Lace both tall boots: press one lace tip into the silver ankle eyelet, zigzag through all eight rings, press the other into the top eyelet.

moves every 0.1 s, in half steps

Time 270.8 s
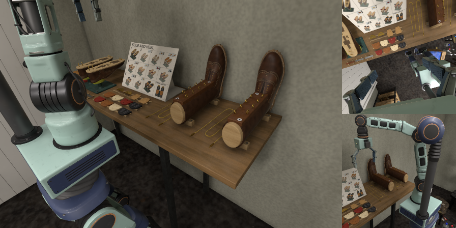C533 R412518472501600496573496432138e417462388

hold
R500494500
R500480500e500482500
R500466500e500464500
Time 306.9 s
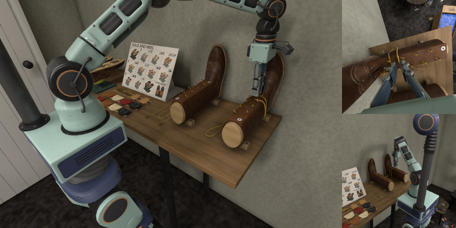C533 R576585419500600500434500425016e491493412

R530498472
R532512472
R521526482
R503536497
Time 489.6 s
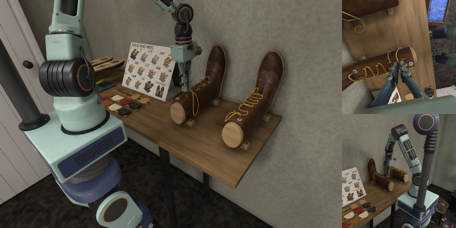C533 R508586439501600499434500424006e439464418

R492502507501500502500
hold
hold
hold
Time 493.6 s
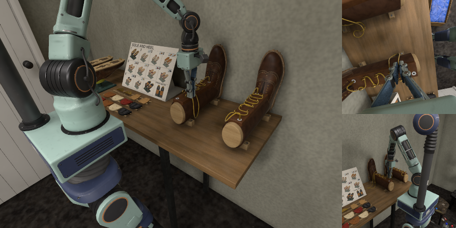C533 R513592434500600500434500425005e446467420

R501494504493500492500
R500488506486500486500
R500482511480500479500
R500482511479500476500e432514537
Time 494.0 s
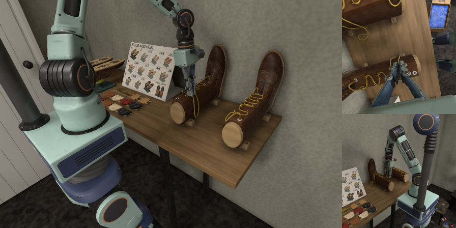C533 R514589435510599492434500425005e438467423

R495488515483500481500e442514533
R489496517490500489500e462510520
R486502514e476506511
R482506515e485504505
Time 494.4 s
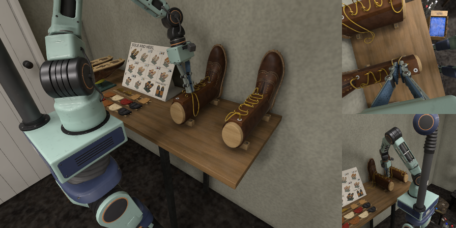C533 R512588439520597483434500424005e429469428

R480508516
R482508515501500502500
R487510511510500511500
R494508506518500521500
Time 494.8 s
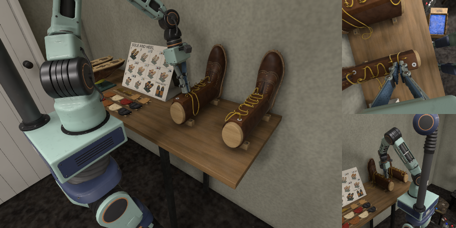C533 R508590442517598486434500424005e429469427

R501506502521500524500
R499504503517500519500
R499502503510500509500
R498500501503500503510
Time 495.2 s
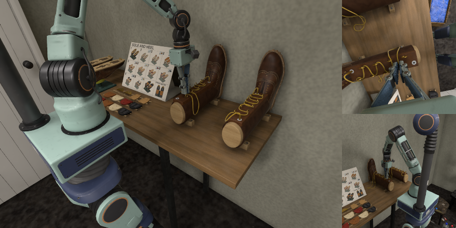C533 R508591442503600497434500425005e439467422

R498500501500500500507
hold
hold
R501498502
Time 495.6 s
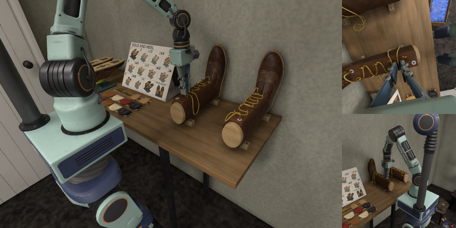C533 R507591442503600497434500425013e439467422

R502484499503498503500
R502468499506498506503
R493466505
R480480516
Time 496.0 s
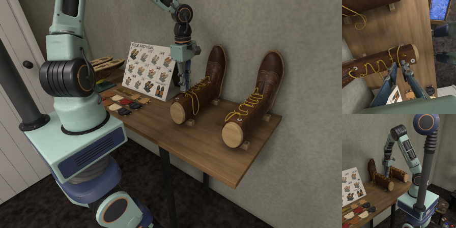C533 R507585442500600500435500424016e439465418

R471496525
R469512526
R482522515
R498528505
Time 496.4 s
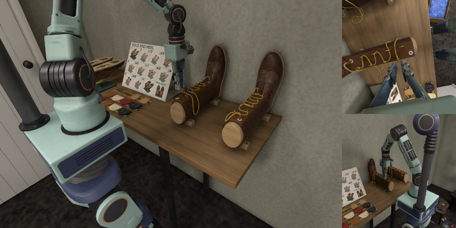C533 R502587447500600500435500424016e436465419

R504526499
R503520497
R501512497
R500504500
